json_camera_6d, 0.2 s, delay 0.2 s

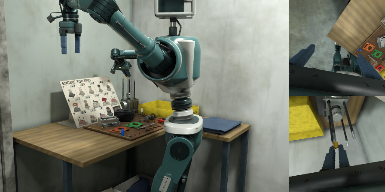R -115 -145 2129, 35 59 73, -87 -10 49, 11. L -313 -193 1312, -2 98 18, 24 -17 96, 110. Base. Camera 1330, 2 -98 -18
{"right": {"position": [-0.115, -0.145, 2.129], "rotation": [-0.360, 0.799, -0.481, -0.866, -0.096, 0.490], "gripper": 0.011}, "left": {"position": [-0.313, -0.193, 1.312], "rotation": [-0.971, -0.057, 0.231, 0.238, -0.169, 0.956], "gripper": 0.110}, "base": [0.000, 0.000, 0.000]}

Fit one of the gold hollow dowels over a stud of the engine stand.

{"right": {"position": [-0.114, -0.134, 2.132], "rotation": [-0.361, 0.799, -0.481, -0.866, -0.096, 0.490], "gripper": 0.000}, "left": {"position": [-0.313, -0.193, 1.312], "rotation": [-0.971, -0.056, 0.231, 0.238, -0.169, 0.957], "gripper": 0.110}, "base": [0.000, 0.000, 0.000]}
